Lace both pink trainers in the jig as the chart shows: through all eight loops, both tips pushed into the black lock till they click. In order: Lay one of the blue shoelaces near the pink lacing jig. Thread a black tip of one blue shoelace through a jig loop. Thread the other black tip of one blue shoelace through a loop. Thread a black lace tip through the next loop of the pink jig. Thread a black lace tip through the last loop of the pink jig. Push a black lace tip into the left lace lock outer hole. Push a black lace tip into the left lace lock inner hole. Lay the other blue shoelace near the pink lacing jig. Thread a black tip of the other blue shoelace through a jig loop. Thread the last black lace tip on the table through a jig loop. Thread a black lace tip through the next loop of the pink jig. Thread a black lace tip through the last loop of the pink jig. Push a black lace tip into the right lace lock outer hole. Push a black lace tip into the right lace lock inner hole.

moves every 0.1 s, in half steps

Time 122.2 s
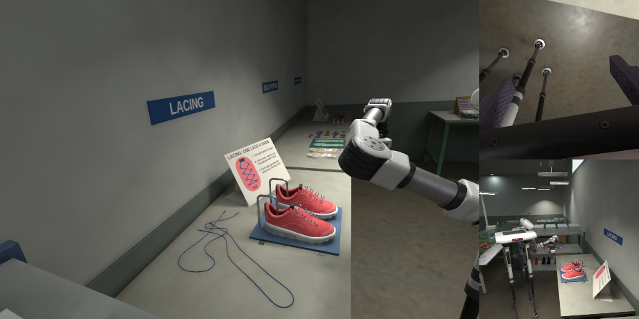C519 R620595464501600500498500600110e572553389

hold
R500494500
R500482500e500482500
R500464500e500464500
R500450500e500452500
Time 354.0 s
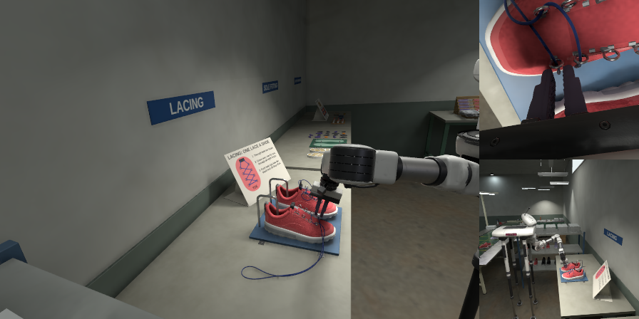C519 R570640466475597504411476538011e562553381

R501490504474502516500
R500500500457502525500
R501504496448502530500
R501504496446504530500
R501502496450504530500
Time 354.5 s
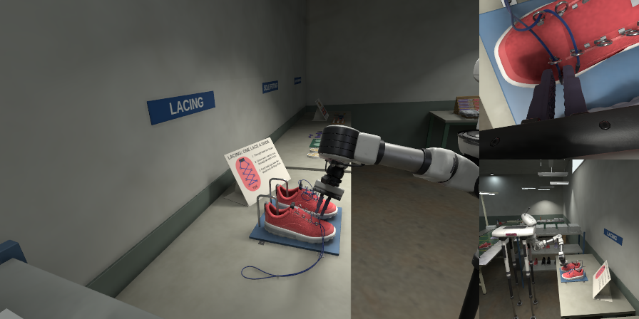C519 R570640466456585472417474550011e564548408

R502504498455502527500
R502502500472500516500
hold
hold
hold
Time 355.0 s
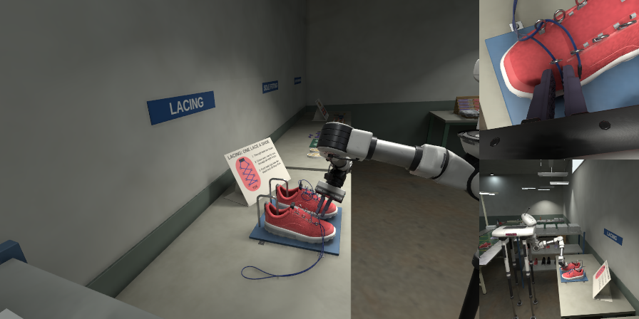C519 R571640466447572455421475556011e568550423

R498510502498500498500
R497518505495498497500
R495522505493496495500
R494520503495496495500
R494516501
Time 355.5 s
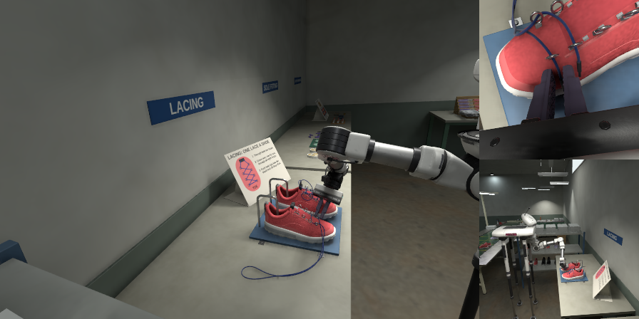C519 R570644467450571451419480555011e568554425

R495510497
R497506496
hold
R498504498498500500489
hold
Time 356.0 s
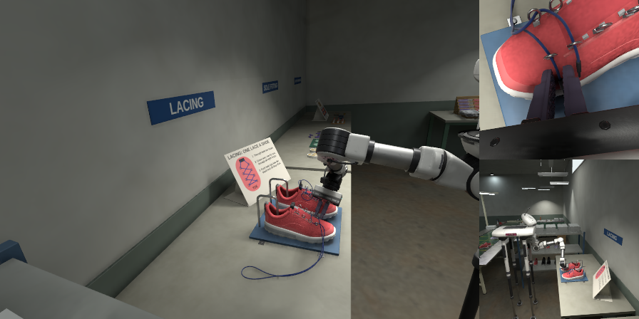C519 R569645466450571451419480555011e568555425

hold
hold
hold
hold
hold
hold
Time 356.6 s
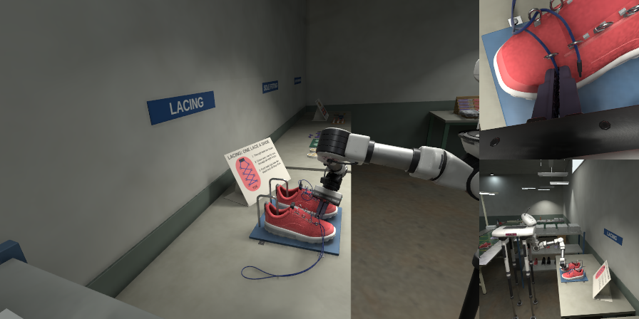C519 R569645466450571451418481555004e568555425

R500496502502500500500
R503488504504496499500
R507474507514480496500
R511460508523462493500
R509450509534444487500
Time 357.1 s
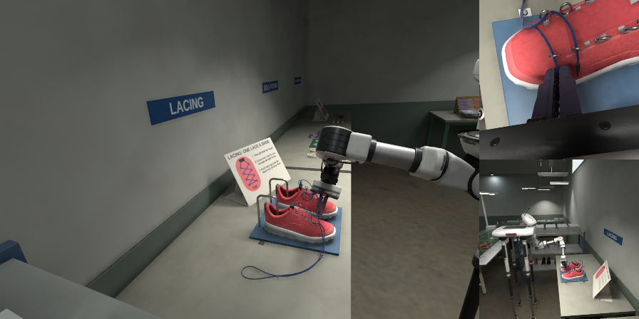C519 R571639468462579452409478536004e567552421

R507446507542430486500
R505446503547420487500
R502448498543414490500
R497456490537412492500
R492466485530412496500
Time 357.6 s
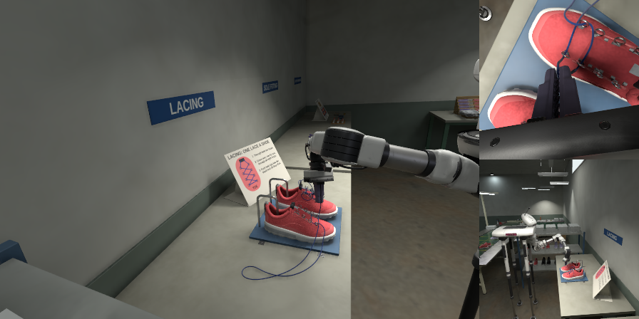C519 R571626467500596472410487457004e563548399

R491470483526412498500e497498413
R489472483524412498500e503494411
R489482483524412496500
R488492486521412495500
R488504490519412493500
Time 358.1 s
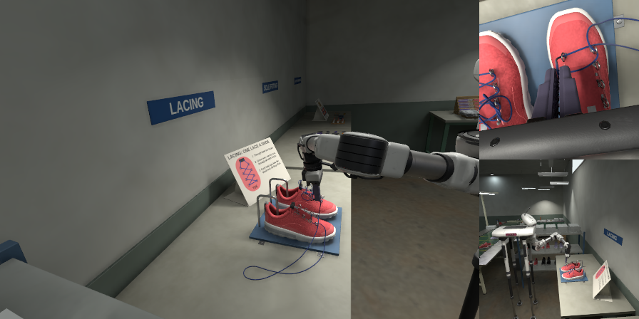C519 R568621463515599500469504405004e564546376

R489514494517412491500
R487518494517412491500
R487518494519410493500
R487522494521408495500
R489524494524408498500e525492440
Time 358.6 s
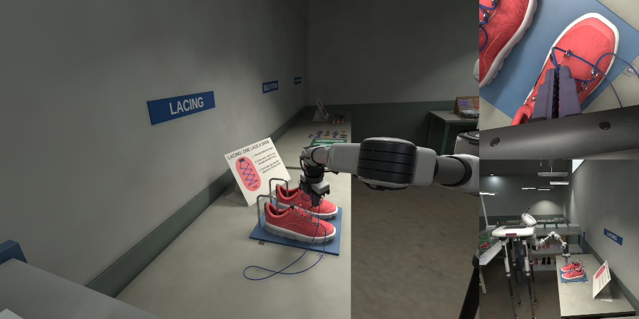C519 R565626462509595528548520415004e569546360

R489524494526410500500e522514442
R489524494524416500500e517512453
R491526495520434501500e510510474
R493526495514456502500e503520481
R495520495508476501500e500534484
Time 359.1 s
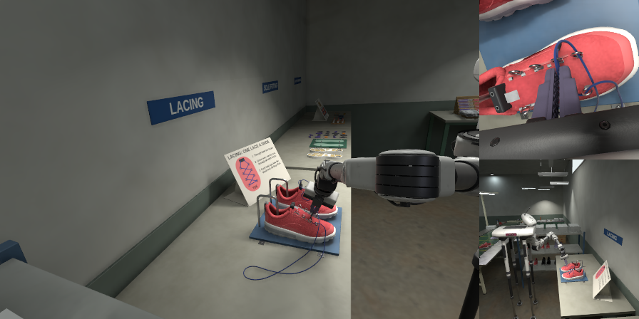C519 R563632460487589544586532460004e573549350

R495512495e498534488
R498506498e497524496
Re498510500
hold
hold
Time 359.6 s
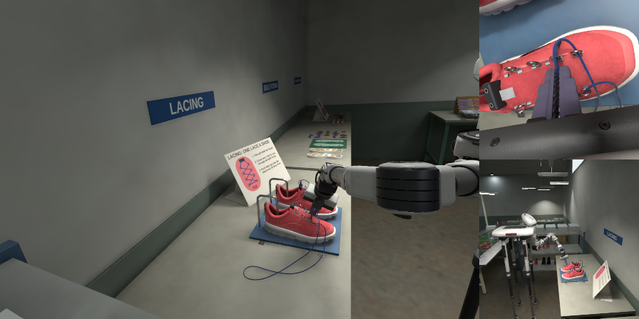C519 R563633460486589544587533462004e572554348

R497504496498500500500
R495508491496500503500
R490512487
R488512486
R490512485
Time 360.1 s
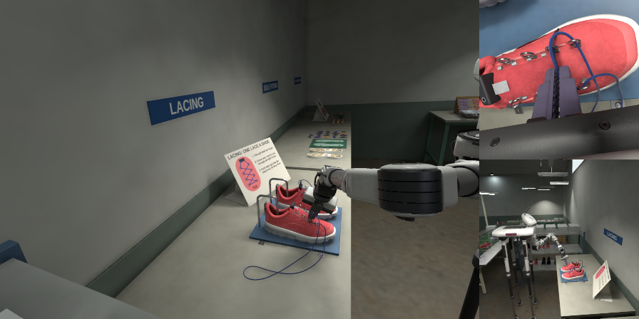C519 R560636457485589543586533461004e573554347

R492508489
R495504493
R498502498
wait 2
R500500500500500500510
R500500500500500500508
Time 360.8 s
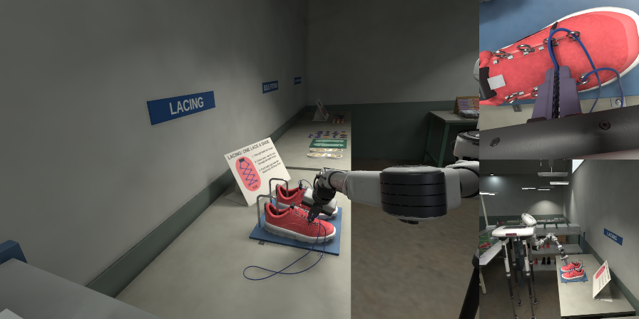C519 R560637456485589543586533461004e573555346

hold
hold
hold
hold
hold
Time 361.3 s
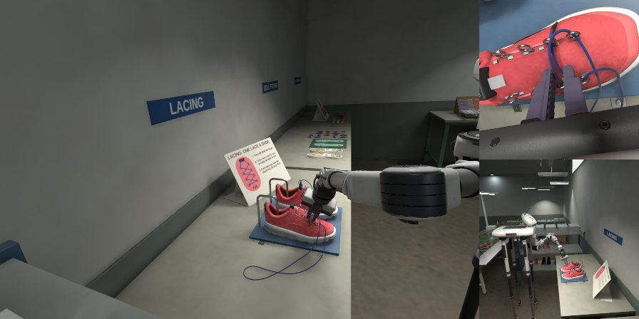C519 R560637456485589543586533461012e573555346

R501494496
R503486493
R503482492
R503484493
R501492496
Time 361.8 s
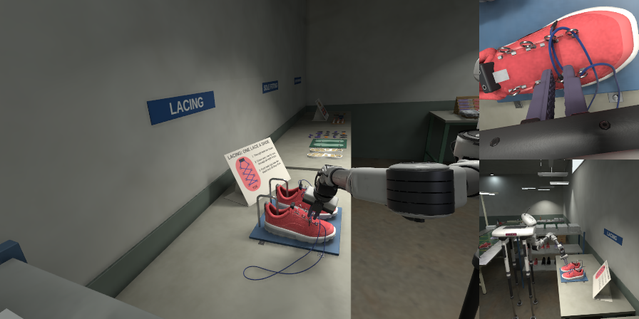C519 R560634455485589543586533461012e575553344

hold
hold
hold
R497504490504492497500
R491508481507484495500
R488512473509478493500
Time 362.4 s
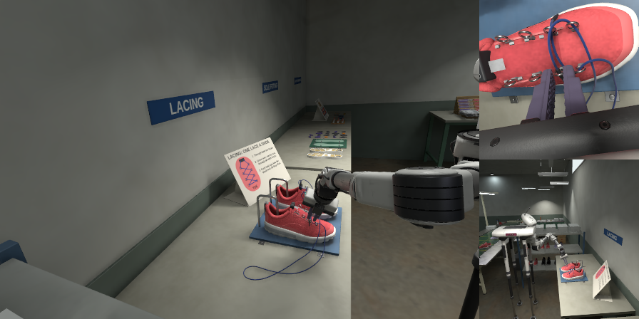C519 R559635452484588544590532469012e576554341

R486516474509478493500
R488520488507486495500
R492520501504494497500e498514498
R497518508e491508509
R497514508e491506509
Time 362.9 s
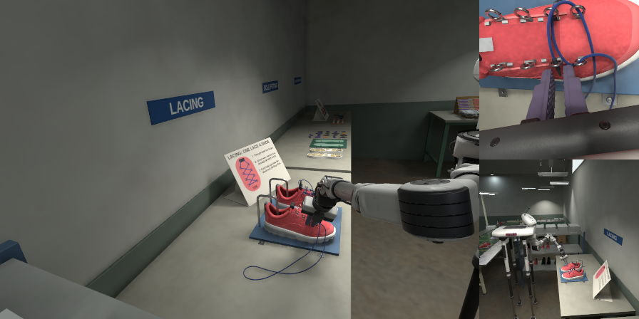C519 R557639451483587547593530478012e578559338

R499508506
hold
hold
R500500500500500500488
hold
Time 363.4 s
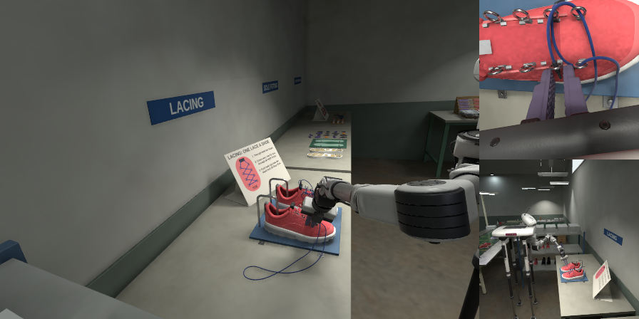C519 R557640451483587547593530478012e577560338

hold
hold
hold
hold
hold
hold
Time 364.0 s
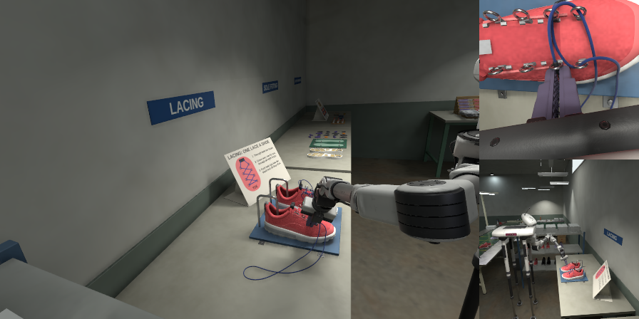C519 R557640451483587547593530478004e577560338

R497504494504500499500
R494510487508500497500
R491520483517502491500
R491524483527504488500
R492522485529502490500
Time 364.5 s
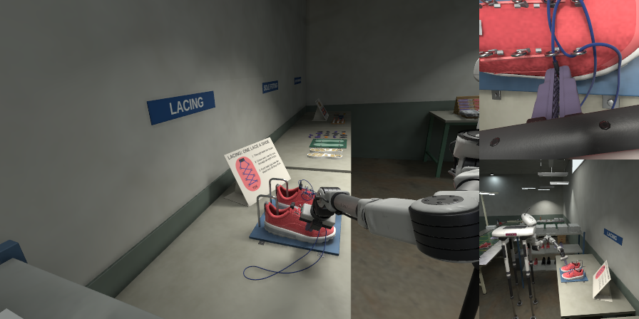C519 R555643448488582557594527480004e582566331

R494518487525502490510
R497510492513502494507
hold
R500500502
hold
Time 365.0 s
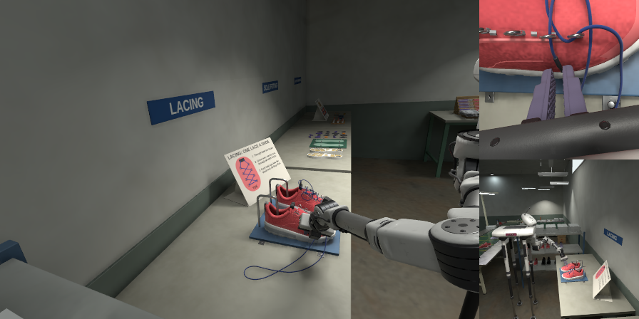C519 R554646446492575565595526482011e586572327

hold
R500498500502500500500
R503492504504500499500
R507484509504500499500
R510478513506500497500
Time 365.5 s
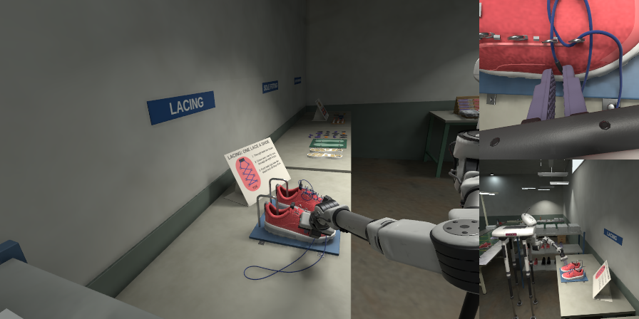C519 R555644447492574567595526483011e586573326

R510476515508500497500
R510476513508500497500
R510480511
R505488505502500500500
hold
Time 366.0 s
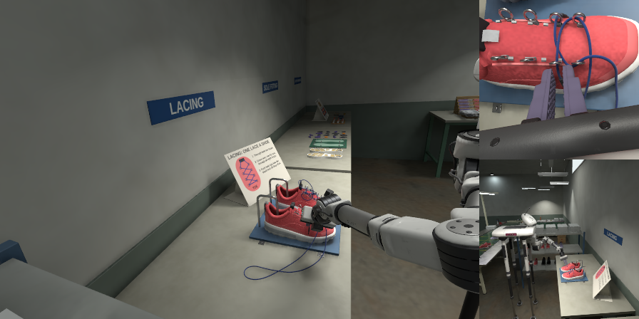C519 R557639450494571570596524484011e587572326

hold
hold
R498510500518504487500
R496518501533508477500
R497518505530506481500
